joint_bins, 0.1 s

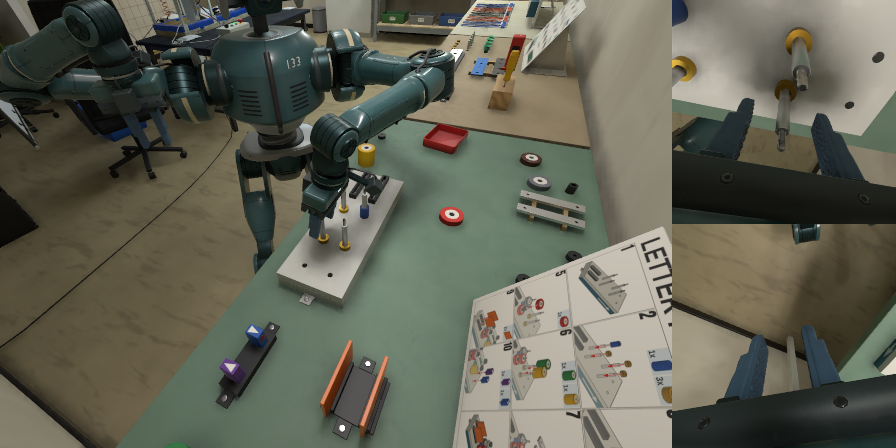R joints 131 69 -93 127 -55 108 -116, 288 -265 242, 0 1 -100, 1 100 1, 33. L joints 101 21 -98 82 -69 83 110, 483 42 97, -12 -15 -98, 77 -64 0, 56. Torso joints 285. Base. Camera 942 -17 542, -70 14 -70, 23 97 -5

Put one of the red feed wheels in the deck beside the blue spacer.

128 128 128 128 128 128 128 77 134 130 132 126 132 136 126 171 128 128 128 128
